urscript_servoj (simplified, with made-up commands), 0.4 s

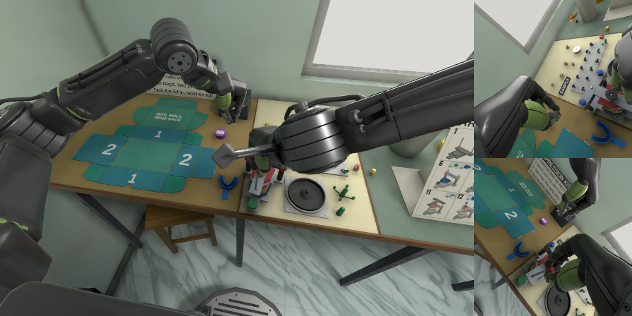R joints 127 18 -116 129 66 -57 100, 377 14 195, 3 2 -100, 92 38 3, 5, tips 15 35 124, 23 55 125, 5 56 125, -10 43 56, -22 42 51. L joints 78 41 -63 108 70 -78 26, 500 98 218, 0 0 -100, -79 61 0, 0, tips 14 -41 124, 17 -52 126, 7 -44 68, -10 -41 61, -22 -40 55. Torso joints 446. Base. Camera 99 14 560, 63 11 -77, 17 -98 0
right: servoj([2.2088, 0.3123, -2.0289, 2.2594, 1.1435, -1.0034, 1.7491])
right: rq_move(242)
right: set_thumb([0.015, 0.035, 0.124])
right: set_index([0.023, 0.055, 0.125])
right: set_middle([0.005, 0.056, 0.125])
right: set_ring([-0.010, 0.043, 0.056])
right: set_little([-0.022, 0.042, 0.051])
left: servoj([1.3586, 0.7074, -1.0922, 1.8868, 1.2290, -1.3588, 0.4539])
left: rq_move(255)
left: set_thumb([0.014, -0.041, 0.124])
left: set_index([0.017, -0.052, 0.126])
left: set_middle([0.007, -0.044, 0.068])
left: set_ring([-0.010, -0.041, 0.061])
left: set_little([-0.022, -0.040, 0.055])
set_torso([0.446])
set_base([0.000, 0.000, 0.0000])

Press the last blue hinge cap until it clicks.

right: servoj([2.1769, 0.3033, -2.0427, 2.2567, 1.1094, -1.0052, 1.7664])
right: rq_move(255)
right: set_thumb([0.015, 0.042, 0.122])
right: set_index([0.022, 0.050, 0.123])
right: set_middle([0.006, 0.052, 0.124])
right: set_ring([-0.011, 0.042, 0.056])
right: set_little([-0.022, 0.042, 0.052])
left: set_thumb([0.015, -0.045, 0.122])
left: set_index([0.018, -0.048, 0.125])
left: set_middle([0.007, -0.044, 0.069])
left: set_little([-0.021, -0.040, 0.055])
set_base([0.000, 0.000, 0.0001])
